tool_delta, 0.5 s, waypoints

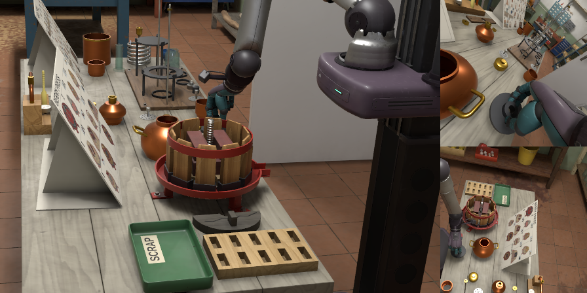R 34 736 1907, 0 100 0, -41 0 91, 27, tips 15 25 124, 25 67 126, 5 66 125, -10 40 60, -21 40 54. Base. Camera 799, 2 39 92, 100 -6 0

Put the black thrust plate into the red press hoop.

R526452387500500481484t506542480i496474490m500480491r499502497l500501497 B500500500
